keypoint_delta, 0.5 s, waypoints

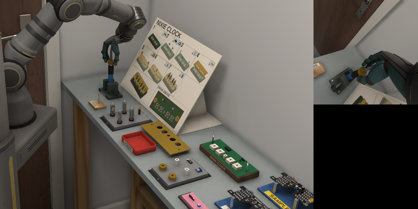R -125 722 1723, 0 100 0, -71 0 71, 30, tips 12 19 105, 20 61 106, 5 61 105. Camera 1659, 3 46 89, 100 -6 0

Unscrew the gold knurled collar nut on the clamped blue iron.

R501500499447500491551500505t500500500i500500500m500500500
